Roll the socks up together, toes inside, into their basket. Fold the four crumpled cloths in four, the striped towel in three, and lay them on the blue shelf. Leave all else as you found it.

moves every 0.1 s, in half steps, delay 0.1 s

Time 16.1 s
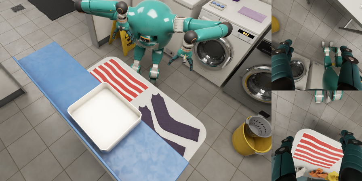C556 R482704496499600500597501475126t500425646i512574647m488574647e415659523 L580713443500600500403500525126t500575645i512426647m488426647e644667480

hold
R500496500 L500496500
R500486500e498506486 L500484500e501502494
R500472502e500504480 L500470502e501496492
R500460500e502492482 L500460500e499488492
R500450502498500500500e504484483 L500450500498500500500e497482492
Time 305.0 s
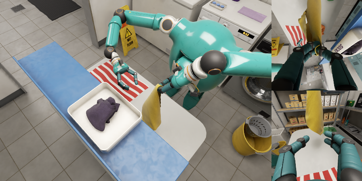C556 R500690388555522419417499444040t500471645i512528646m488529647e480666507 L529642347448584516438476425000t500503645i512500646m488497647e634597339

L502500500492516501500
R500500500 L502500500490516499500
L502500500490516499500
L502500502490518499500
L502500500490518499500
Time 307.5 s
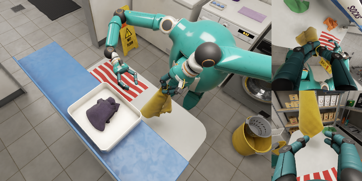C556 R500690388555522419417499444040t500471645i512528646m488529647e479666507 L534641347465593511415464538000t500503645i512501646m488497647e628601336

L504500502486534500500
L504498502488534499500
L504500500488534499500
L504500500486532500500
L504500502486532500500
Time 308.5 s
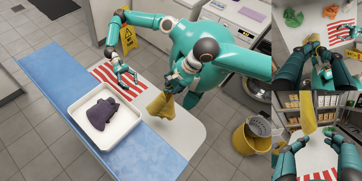C556 R500690388555522419417499444040t500471645i512528646m488529647e479666508 L537641347471596506455481587000t500502644i512501646m488497647e625603336

L504500502490530499500
L504500502488528499500
L504500502488528499500e500498502
L504500502490528499500
L504500502490526499500
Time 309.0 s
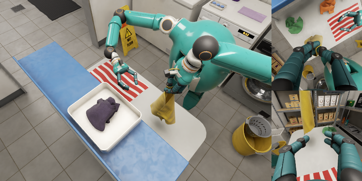C556 R500691388555522419417499444040t500471645i512528646m488529647e479666507 L538642348474596504480491598000t500502645i512501646m488497647e625603335

L502500500492524499500
L504500500492524499500
L504500502492524499500
L504498502492522499500
L502500502492520499500
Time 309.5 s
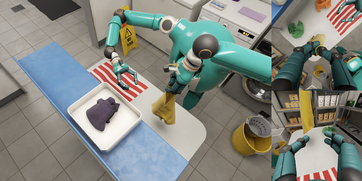C556 R500690388555522419417499444040t500471645i512528646m488529647e479666507 L539642348475597502503499600000t500502644i512501647m488497647e624604335

L502500502492520501500
L502500500492520501500
L504500500492520499500e500494504
L504500502492518499500
L502500502494518501500
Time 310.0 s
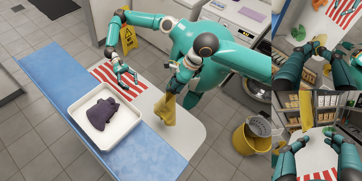C556 R500690388555522419417499444040t500471645i512528646m488529647e479666507 L540642348476597499522506597000t500502645i512501646m488497647e625604335

L502502500494518499500
L502500500494518499500
L502498502494516501500
L502500502494514501500
L502500500496510500500
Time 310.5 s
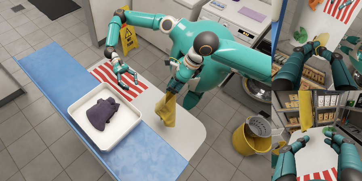C556 R500691388555522419417499444040t500471645i512528646m488529647e479666507 L540642348475597497537512592000t500502645i512501646m488497647e625604334

hold
hold
hold
hold
hold
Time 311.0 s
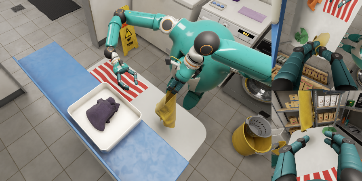C556 R500690388555522419417499444040t500471645i512528646m488529647e479666507 L541642348475597497541514590000t500502645i512501646m488497647e625604334

hold
hold
hold
hold
hold
L500500500496500502500
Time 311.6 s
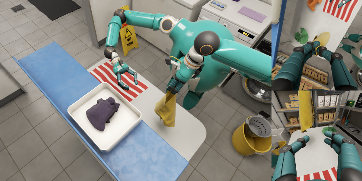C556 R500690388555522419417499444040t500471645i512528646m488529647e479666507 L541642348475597497541514590000t500502645i512501646m488497647e625604334

L498500498490500505500
L498498498489502507500
L498500498489502507500
L498500498487502507500
L496500496485502510500
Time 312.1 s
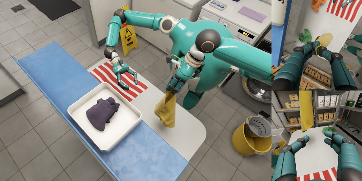C556 R500690388555522419417499444040t500471645i512528646m488529647e479666507 L540641347470595489541523588000t500502645i512501646m488497647e627604334

L496498496483502510500
L498498496483500512500
L498500496481500512500
L496500496481502512500
L496500496479502512500e517490506
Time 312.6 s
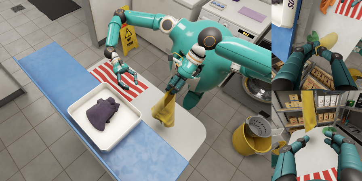C556 R500690388555522419417499444040t500471645i512528646m488529647e479666507 L539641346460588474538541583000t500502645i512501646m488497647e630603335

L495500494479502512500
L496498496479502512500
L496500496479502512500
L496500496481502514500
L496500496483502512500
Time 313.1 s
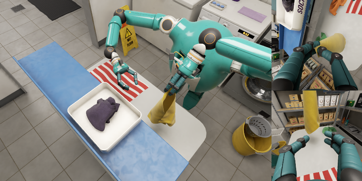C556 R500690388555522419417499444040t500471645i512528646m488529647e479666507 L537641345450577460534560572000t500502645i512501646m488497647e633601336

L497500494483502510500
L496500496485502510500
L496500496487500509500
L498500496487500507500
L498500498489502507500
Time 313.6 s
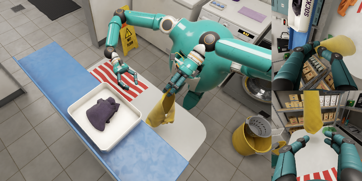C556 R500690388555522419417499444040t500471645i512528646m488529647e479666507 L536641344443566451529572564000t500502645i512501646m488497647e634601336

L498500498491502507500
hold
L500500498498500500500
L500500500
hold
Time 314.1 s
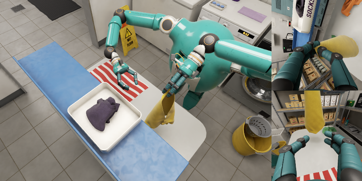C556 R500690388555522419417499444040t500471645i512528646m488529647e479666507 L536640343440560447526577558000t500502645i512501646m488497647e634601335

hold
hold
hold
hold
hold
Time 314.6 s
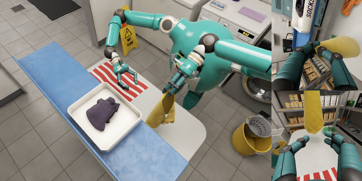C556 R500690388555522419417499444040t500471645i512528646m488529647e479666507 L536641343440561447526577558000t500502645i512501646m488497647e634601336

hold
hold
hold
hold
hold
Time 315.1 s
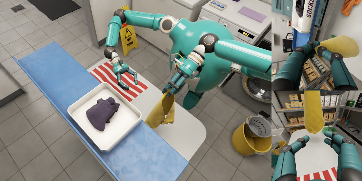C556 R500690388555522419417499444040t500471645i512528646m488529647e479666507 L536641343440561447526577558000t500502645i512501646m488497647e634601336

hold
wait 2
L500500500500504498500
L500500500503506494500
L500500500505508493500
L498498500505510493500
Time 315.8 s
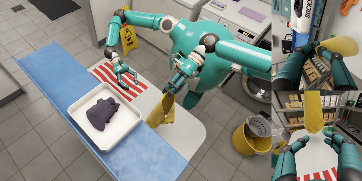C556 R500690388555522419417499444040t500471645i512528646m488529647e479666507 L536641343441563450530575559000t500502645i512501646m488497647e635602335

L500498502505510491500
L500500502505510491500
L500500502505512489500
L498500500507512489500e504500500
L498500500507514489500
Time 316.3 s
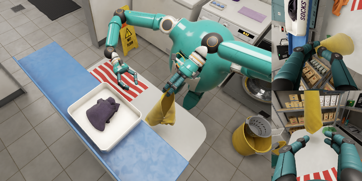C556 R500690388555522419417499444040t500471645i512528646m488529647e479666507 L535641344441570459542569559000t500502645i512501646m488497647e636603334

L500500502507514489500
L500502502509514487500
L498500502509516487500
L498500502509518487500
L498500502509516487500
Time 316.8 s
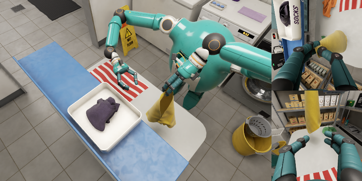C556 R500691388555522419417499444040t500471645i512528646m488529647e480666507 L535641345445579472557560557000t500502644i512501646m488497647e636604333

L498500502508516485500
L498500502508518485500
L498500500510518485500
L498500502510518485500
L498500502509518487500
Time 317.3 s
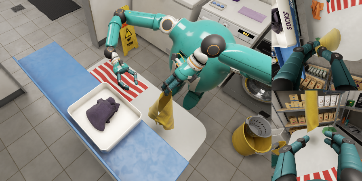C556 R500691388555522419417499444040t500471645i512528646m488529647e480666507 L535641345453588488573546551000t500502644i512501646m488497647e632606332

L498502502509516487500
L498500502509516487500
L498500502509516487500
L498500500509516487500
L498500500507514487500
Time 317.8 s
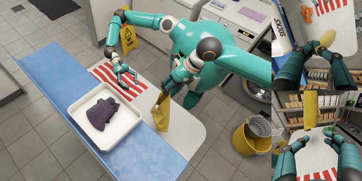C556 R500690388555522419417499444040t500471645i512528646m488529647e480666507 L535641346463593501585533542000t500502644i512501646m488497647e627608331

L498500502507514489500
L498502502507512489500e481496508
L498500502507512489500
L498500502505510491500
L498500502505510493500
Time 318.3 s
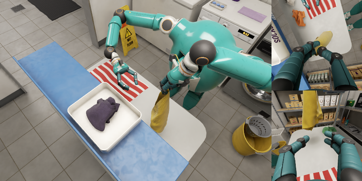C556 R500691388555522419417499444040t500471645i512528646m488529647e479667507 L535641347474596511592521533000t500502644i512501647m488497647e621608333

L498500500505510491500
L500500500505510491500
L500500502503508494500
L500502500502504496500
L500500500
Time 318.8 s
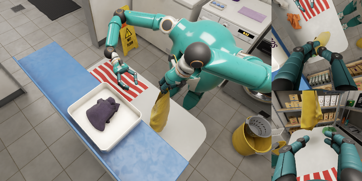C556 R500690388555522419417499444040t500471645i512528646m488529647e479666507 L534641347481597516595514527000t500502644i512501647m488497647e616609333

hold
hold
hold
hold
hold
